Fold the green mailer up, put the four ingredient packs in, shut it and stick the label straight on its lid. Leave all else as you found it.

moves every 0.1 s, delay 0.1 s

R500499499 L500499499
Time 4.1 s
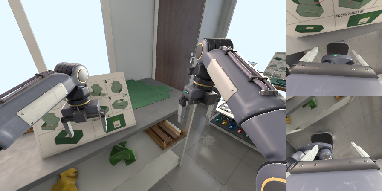C528 R546567333500600500597500524110e545536260 L446583333500600500597500524110e425541259 E486528

R500498499 L500498499
R500496499e500496500 L500495499e500496500
R500491499e500491499 L500491499e500491500
R500487498e500486499 L500487499e500486500
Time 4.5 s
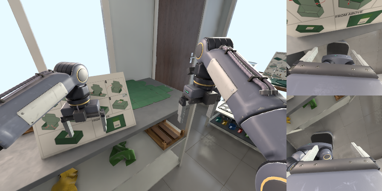C528 R546566333500600500597500524110e545536260 L446582333500600500597500524110e425541259 E486528

R500483498e500483500 L500483499e500483500
R500479499e500480501 L500479499e500480500
R500475499e500478502 L500475499e500478501
R500472499e500478503 L500472499e501478501
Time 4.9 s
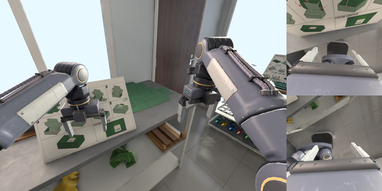C528 R546566333500600500597500524110e545537260 L446582333500600500597500524110e425542259 E486528

R500474499e500478502 L500474499e501478501
R500476499e500478501 L500476499e500478501
R500478499e500478500 L500478499e500478500
R500478499e500478500 L500478499e500478500
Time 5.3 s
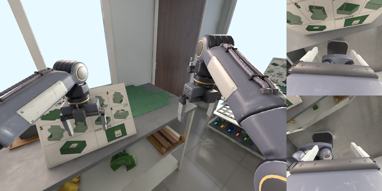C528 R546565333500600500597500524110e545537261 L446581333500600500597500524110e426542260 E486528

R501478499e500478500 L500478499e500478500
R500477499e500478500 L500477499e500478500
R500478499e500478500 L500477499e500478500
R500478499e500478500 L500477499e500479500
